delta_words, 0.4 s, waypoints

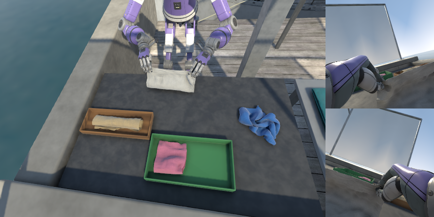R -149 731 725, 23 70 -68, -13 -67 -73, 0, tips 14 47 121, 21 56 126, 5 55 124, -13 51 121. L 83 733 679, -57 66 -50, 13 67 73, 0, tips 13 -41 124, 22 -48 125, 3 -47 126, -13 -47 122. Base. Camera 1647, -9 85 52, 99 11 0

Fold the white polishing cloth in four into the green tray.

R right 4 down 22 away 27 tipaway 0t504516492i499485494m500495498r500501500 L right 5 down 22 away 28 tipaway 0t504474488i497516493m502508495r500500500 B500500500
